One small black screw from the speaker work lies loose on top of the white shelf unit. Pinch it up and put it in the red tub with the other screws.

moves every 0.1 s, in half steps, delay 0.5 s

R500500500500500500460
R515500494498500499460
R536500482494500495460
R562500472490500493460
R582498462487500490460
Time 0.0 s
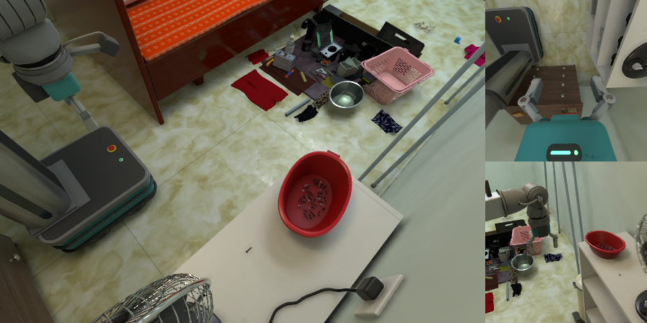C559 R432590327499600500568500427070e413541342

R591496456486500489464
R594496456485500486500
R594494456485500486500
R594494456484500488500
R594492456484500488500
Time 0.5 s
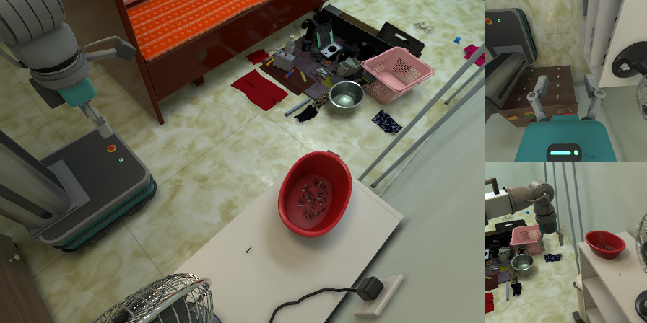C559 R444590321504600493568492427045e422541338

R594490456485500486500
R594488456485500486500
R594488456484500488500
R594488456484500488500
R594486456485500486500
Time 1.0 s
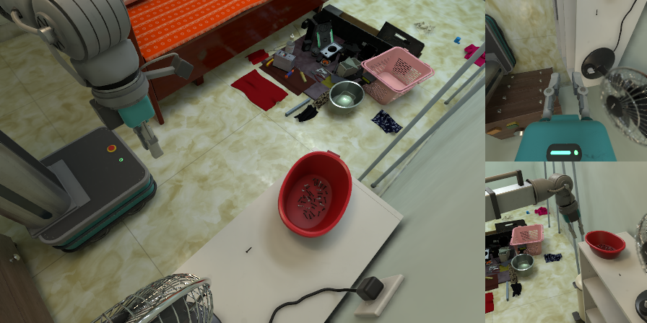C559 R470589308515597479566474430018e442542332

R584486459487500487500
R571488466487500490500
R551490476490500493500
R531494486494500495500
R516496492
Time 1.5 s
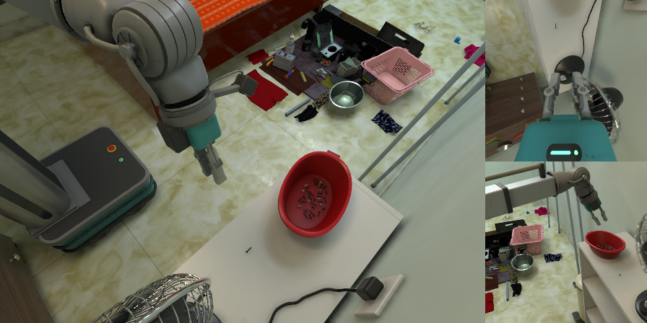C559 R494586296525591467563459434018e458541326

hold
hold
hold
hold
hold
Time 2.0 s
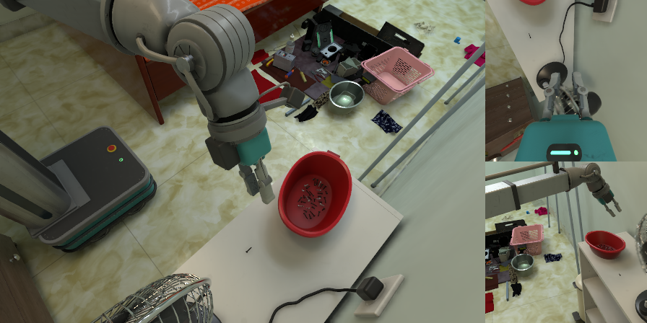C559 R509583288531586459560449438018e473541321

R500504500
R500514500e499514502
R500524500e499524502
R500532500e499532502
R500540500e500538500
R500548500e501542498
R500554500e502544497
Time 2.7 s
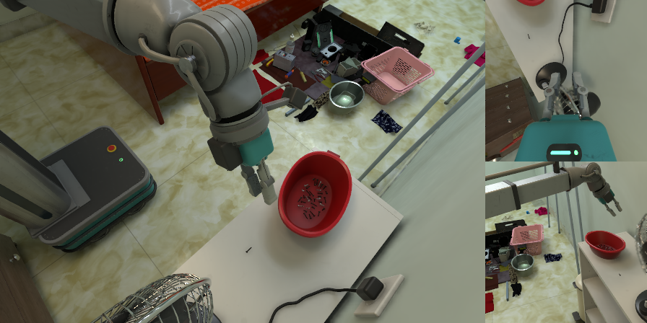C559 R509584288531586459560449438018e473543321

R500556500e502544497
R500554500e501544498
R500552500e500544500
R500554500e500544500
R500552500e500544500
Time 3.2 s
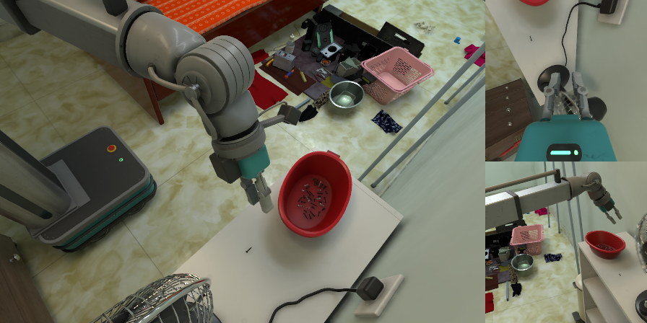C559 R509594288530586459560450438018e473554321

R500552500e500544500
R499552502e500544500
R499552502e500544500
R500552500e500544500
R500552500e501544498
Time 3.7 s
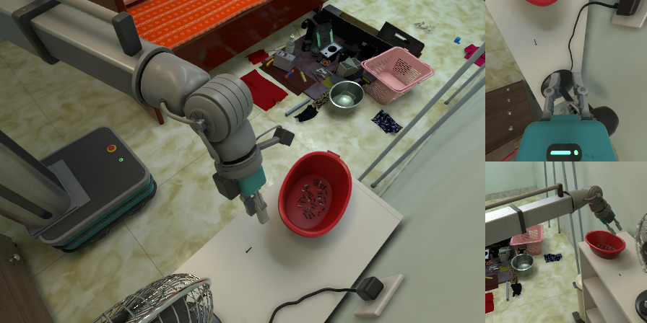C559 R509606288530587460560451437018e473564321

R500552500e500544500
R500554500e501544498
R500552500e500544500
R500552500e500544500
R500552500e500544500
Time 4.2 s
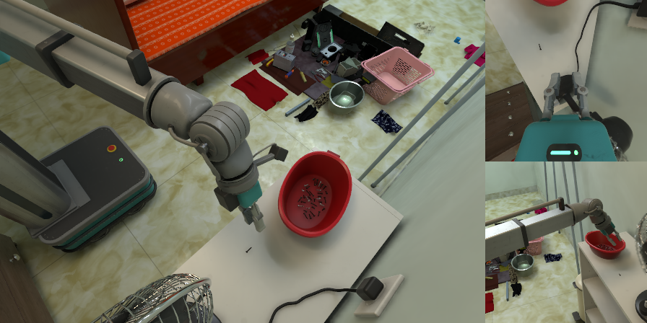C559 R509620288530587460560450437018e473579321

R502554501e501544498
R500552500e500544500
R500552500e500544500
R500550500e500544500
R500546500e498544503
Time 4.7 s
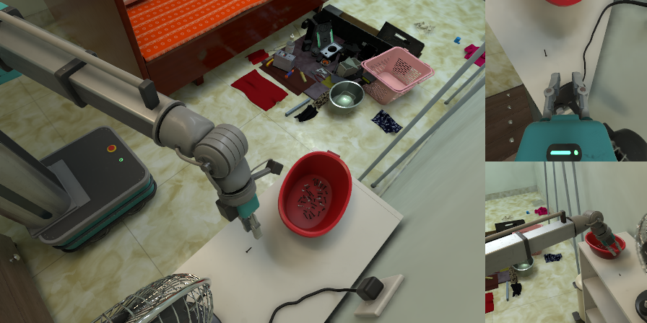C559 R509631288530587460560450437018e473589321

R500536500e495540504
R500524500e496528502
R500512500e499514502
hold
hold
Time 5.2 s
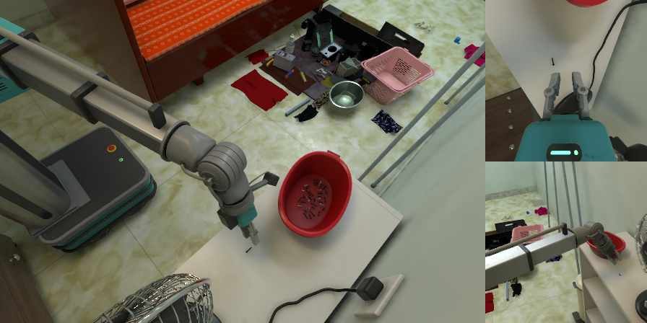C559 R509645288530587460560450438018e473604321

R500506497505500504500
R499512494513500510500
R497518490519500515500
R497520490524500518500
R498520489525500519500
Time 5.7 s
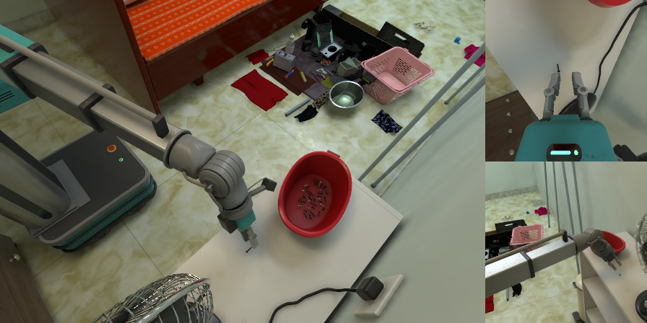C559 R509649288531586459560449438018e473607321

R497518488525500519500
R496514489525500519500
R499510492524498518500
R502506494522498517500
R501502496517500513500
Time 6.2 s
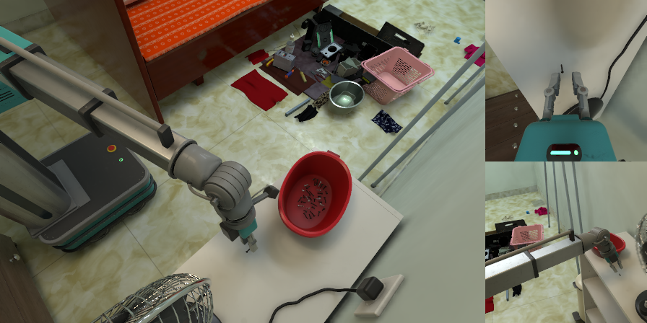C559 R508653287522593471564464432018e477607314

R500500497512500511500
R500500497508500506500
R501500498503500502500
hold
hold
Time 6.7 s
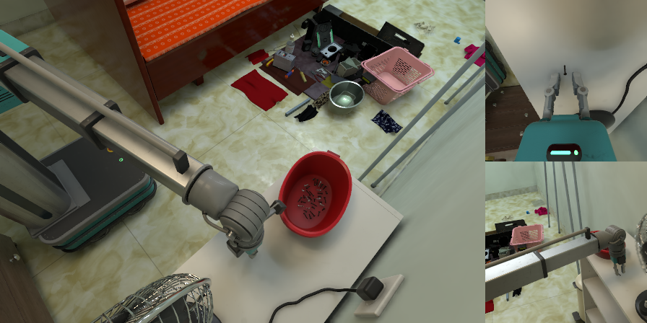C559 R508656284504600495568494427018e486607300

hold
hold
R500502500
R500506500
R500508500
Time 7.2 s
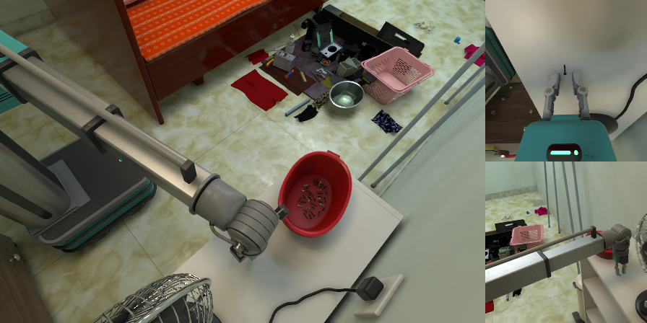C559 R508656284500600500568500427018e487607298

R500508500
R500506500
R500508500
R500508500
R500508500
R500500500e500498500
hold
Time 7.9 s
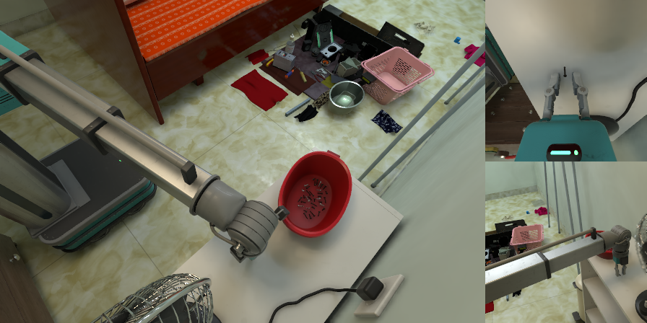C559 R508658284500600500568500427018e487609298

hold
hold
hold
R501500498500500500491
R501500498500500500491
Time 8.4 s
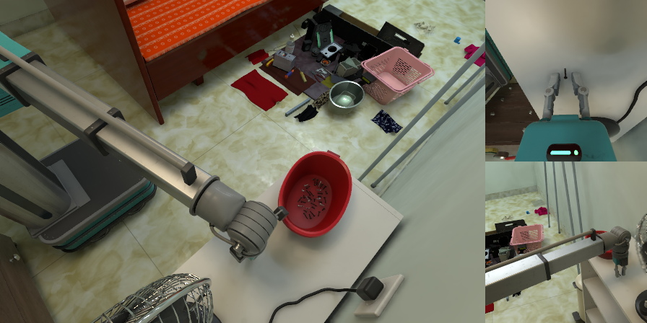C559 R508659284500600500568500427018e488610298

R500500500500500500482
hold
hold
hold
hold
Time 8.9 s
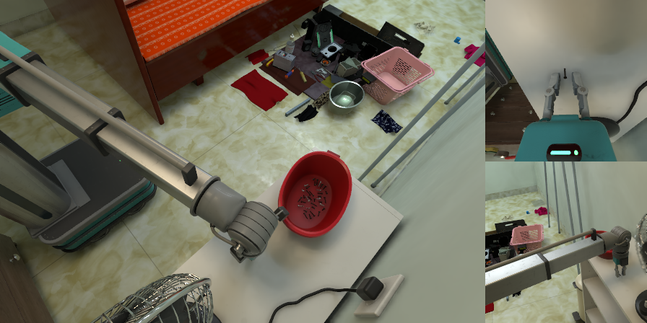C559 R508659284500600500568500427015e488610298

hold
hold
hold
R500496500
R500486500e500486500
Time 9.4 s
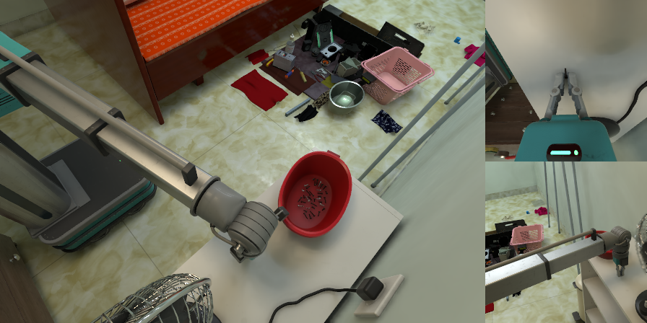C559 R508659284500600500568500427004e488610298

R500470500e500470500
R500454500e500460500
R500446500e500456500
R500442500e500456500
R500444500e500456500
R500448500e500456500
R500458500e500460500
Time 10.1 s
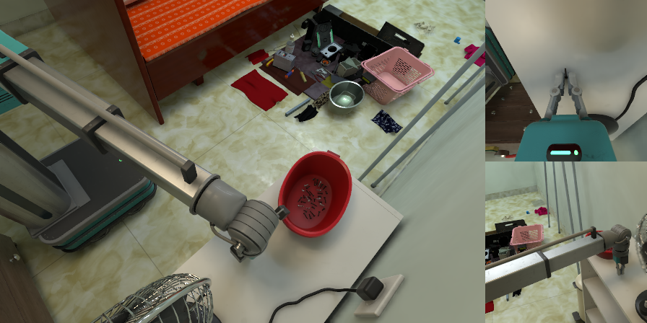C559 R508654284500600500568500427004e488604298

hold
hold
hold
R517500513495498494500
R535498529491496486500
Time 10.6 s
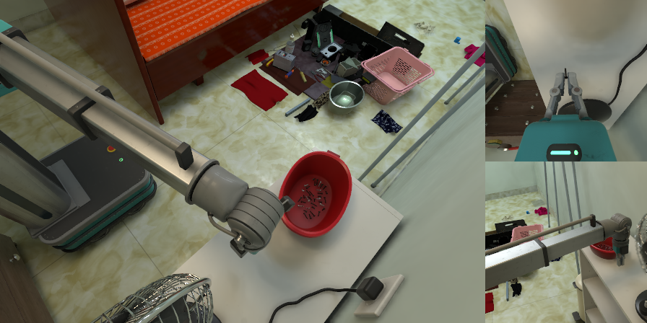C559 R508642284500600500568500427004e488592298

R554496544486492479500
R567492554481490475500
R572490557481490475500
R574488559483492477500
R573486556483492477500
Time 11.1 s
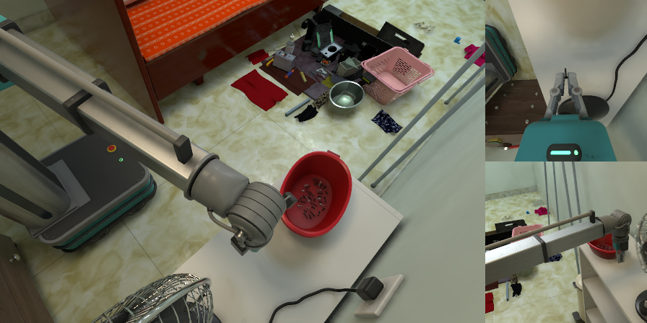C559 R511640286503600498569496428004e489591302

R573484556483490479500
R572484557483490482500
R572484555487492485500
R564488549488494489500
R551490539492494494500
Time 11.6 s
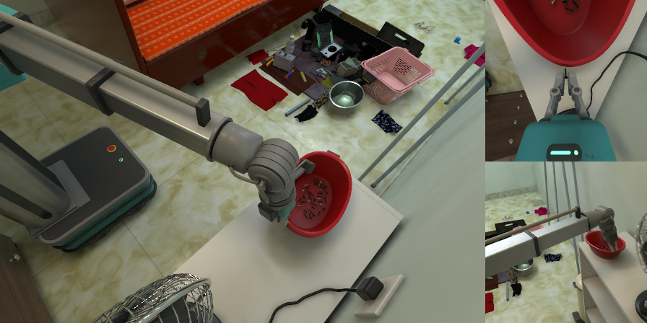C559 R527638298523596484571472436004e495591318

R533494525495496496500
R521498516497496498500
R510500507
hold
hold
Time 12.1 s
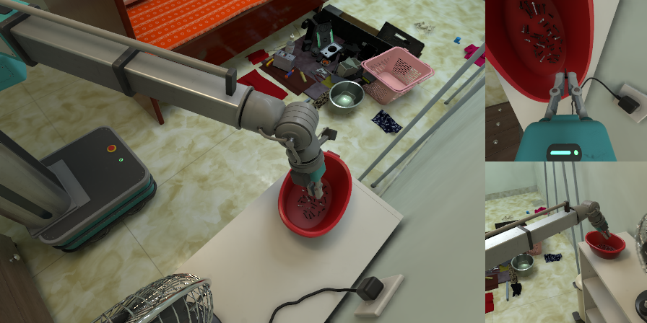C559 R549634314539588472571452448004e508591338

hold
hold
R498504499
R498516499e498516499
R500532500e500532500
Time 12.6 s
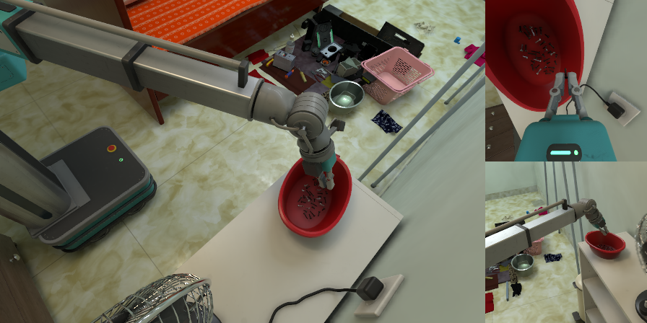C559 R553634317541587471571450450004e510592340

R500546500e503542500
R500556500e505544496
R500556500e505544496
R500554500e503544500
R500550500e500544500
R500542500e496544502
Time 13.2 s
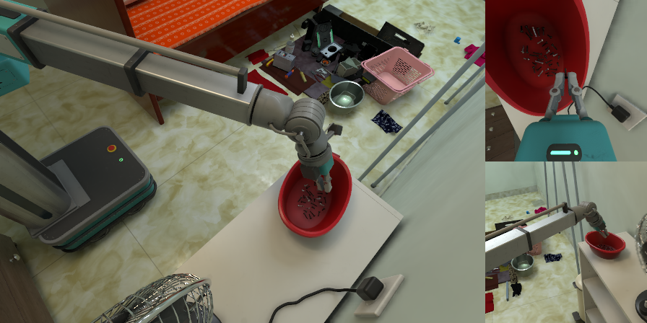C559 R552640317540587472571451450004e510598340

R500526500e496530502
hold
hold
hold
hold
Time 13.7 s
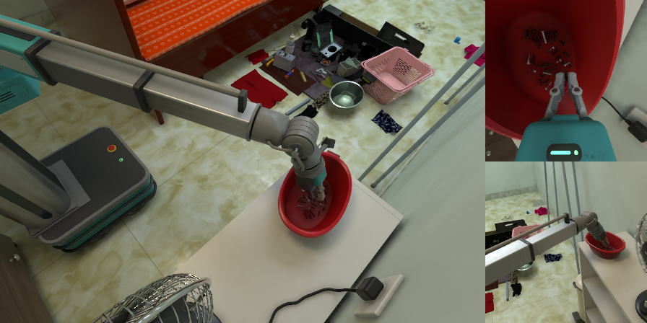C559 R553653317540587472571451450004e510610340

R500500500500500500510
hold
hold
hold
hold
hold
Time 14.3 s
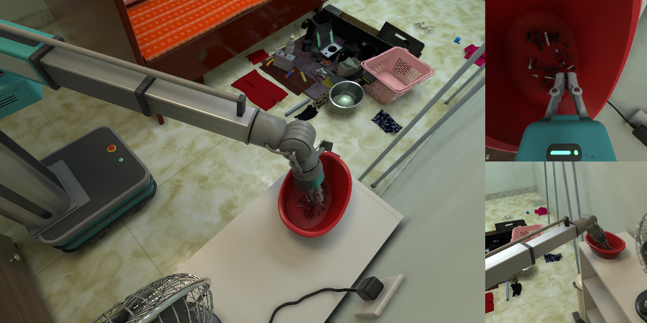C559 R552654317541587471571450450004e510611340

hold
hold
R500498500
R500490500e500490500
R500476500e500478500
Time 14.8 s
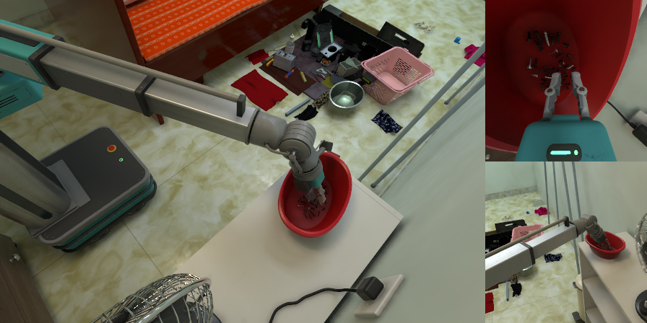C559 R552654317541587471571450450016e510611340

R500462500e499464502
R500450500e496458502
R500442500e494456505
R499444502e495456504
R500446500e497456500
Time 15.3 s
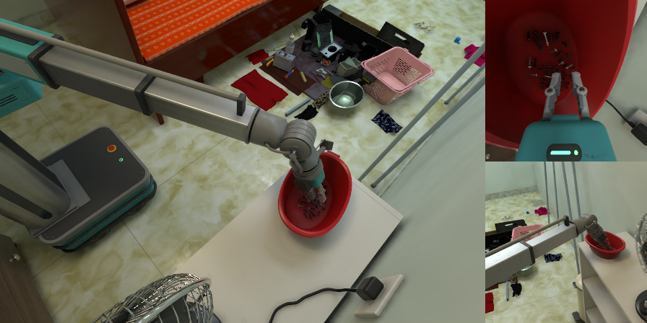C559 R553651317541587471571450450016e510609340

R500446500e500456500
R500446500e499456502
R500448500e500456500
R500450500e501456498
R500456500e502456497
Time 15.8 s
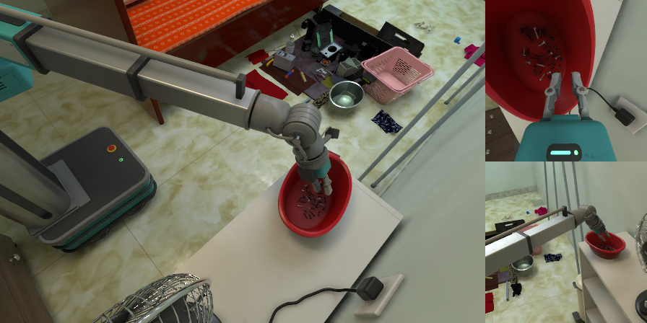C559 R552640317542586471570449451016e509599341

R500470500e504468498
hold
hold
hold
hold
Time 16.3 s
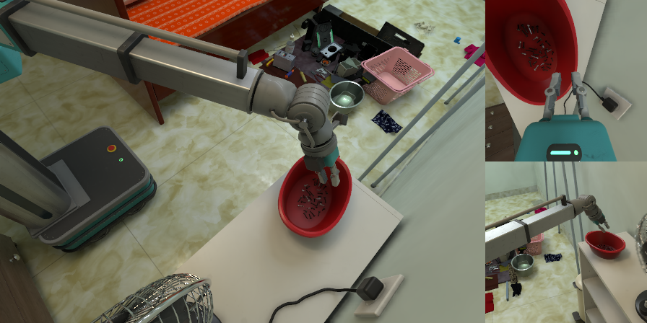C559 R552626317541586471571450451016e509584340

hold
hold
hold
hold
hold
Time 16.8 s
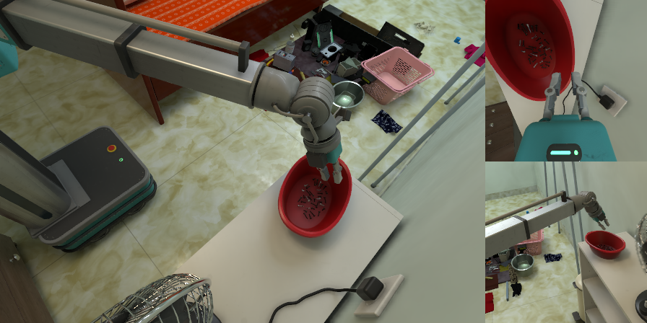C559 R553625317541587471571450450016e510583340

hold
hold
hold
hold
hold
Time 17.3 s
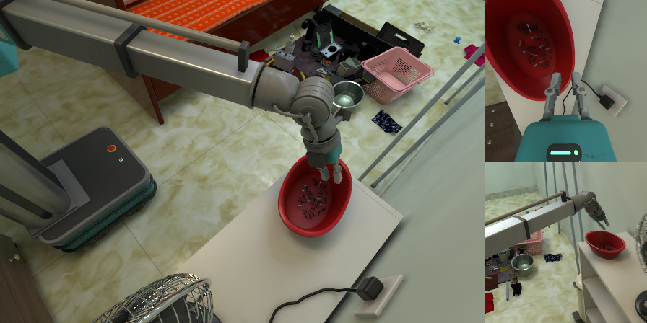C559 R553625317541587471571450450016e510583340

done
